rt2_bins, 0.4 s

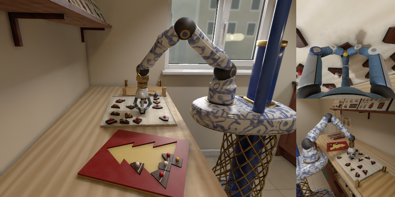R 495 -80 20, 0 1 -100, 89 45 0, 10, tips 0 -13 132, 11 6 132, -11 6 132. Base. Camera 525 908 435, -6 -95 -32, -100 6 2

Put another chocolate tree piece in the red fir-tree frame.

0 128 128 133 128 128 127 255 128 128 128 128 128 128 128 128 128 128 128 128
